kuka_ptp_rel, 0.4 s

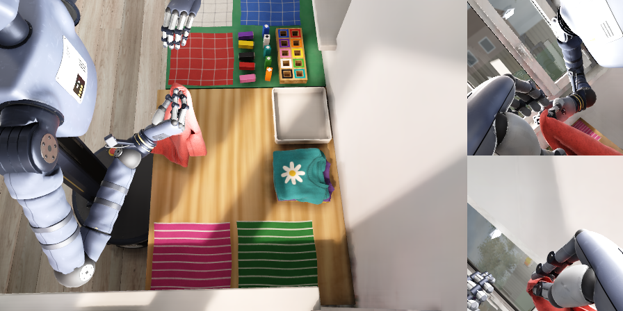R joints 5 43 -63 133 81 41 17, 356 -12 1132, 30 91 28, 87 -38 32, 0, tips 14 37 126, 24 50 126, 5 52 126, -10 43 56, -22 42 51. L joints 49 61 -41 115 144 -74 -66, 351 133 1173, -21 -57 -79, 29 74 -61, 60, tips 15 -9 124, 21 -84 126, 4 -84 125, -13 -84 122, -28 -86 109. Torso joints 775. Base. Camera 487 -534 1985, 2 37 -93, 100 -3 1

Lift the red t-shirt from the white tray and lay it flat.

R: PTP_REL {A1 10.78, A2 0.63, A3 7.26, A4 -0.24, A5 19.76, A6 -6.78, A7 -15.69}
L: PTP_REL {A1 -13.41, A2 9.55, A3 3.53, A4 -5.12, A5 10.16, A6 4.08, A7 -16.21}
L: GRIP(59.5)
